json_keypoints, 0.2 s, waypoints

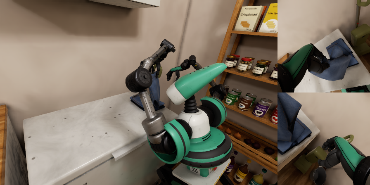R 483 -289 1041, 6 1 -100, 97 25 6, 46, tips 14 16 124, 21 77 126, 4 78 126, -12 78 122, -27 80 109. L 469 -47 1123, -15 0 -99, -98 -11 15, 4, tips 19 -28 125, 21 -49 125, 5 -46 126, -13 -47 122, -27 -49 109. Base. Camera -137 620 1420, 67 -60 -44, -64 -77 8
{"right": {"points": [475.0, -290.1, 1161.1, 450.9, -297.7, 1039.3, 514.3, -281.0, 1043.4], "thumb": [14.4, 16.4, 124.4], "index": [21.1, 76.7, 125.7], "middle": [4.1, 77.5, 125.5], "ring": [-12.1, 77.6, 122.0], "little": [-27.4, 79.9, 109.2]}, "left": {"points": [487.0, -46.6, 1241.9, 456.9, -48.5, 1125.1, 480.9, -45.9, 1121.4], "thumb": [18.7, -28.0, 124.8], "index": [20.9, -48.6, 125.0], "middle": [4.8, -46.4, 125.6], "ring": [-12.9, -47.2, 122.1], "little": [-27.1, -49.1, 109.5]}, "base": [0.0, 0.0, 0.000]}

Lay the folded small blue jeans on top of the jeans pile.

{"right": {"points": [474.7, -290.0, 1161.4, 450.4, -297.6, 1039.6, 514.2, -280.8, 1043.7], "thumb": [14.6, 16.2, 124.5], "index": [21.1, 76.9, 125.8], "middle": [4.2, 77.2, 125.8], "ring": [-12.2, 77.4, 122.0], "little": [-27.3, 79.5, 109.2]}, "left": {"points": [481.5, -60.2, 1240.8, 452.4, -60.9, 1124.0, 472.1, -59.8, 1120.8], "thumb": [17.5, -51.8, 117.0], "index": [19.5, -36.1, 119.8], "middle": [4.9, -40.6, 122.3], "ring": [-12.8, -47.7, 121.3], "little": [-27.0, -49.0, 109.5]}}
